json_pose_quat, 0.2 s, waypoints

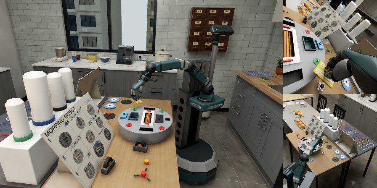R 50 -722 998, 0 0 -100, -4 -100 0, 1, tips 15 40 124, 23 56 125, 6 56 125. Base. Camera 1064 -1284 1495, -80 47 -37, 50 87 2
{"arm": {"position": [0.050, -0.722, 0.998], "rotation": [0.002, 1.000, -0.018, 0.001], "gripper": 0.001, "thumb": [0.015, 0.040, 0.124], "index": [0.023, 0.056, 0.125], "middle": [0.006, 0.056, 0.125]}, "base": [0.000, 0.000, 0.000]}

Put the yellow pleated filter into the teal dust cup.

{"arm": {"position": [0.052, -0.722, 0.998], "gripper": 0.000, "thumb": [0.016, 0.054, 0.119], "index": [0.022, 0.049, 0.123], "middle": [0.005, 0.050, 0.122]}, "base": [0.130, -0.010, -0.153]}
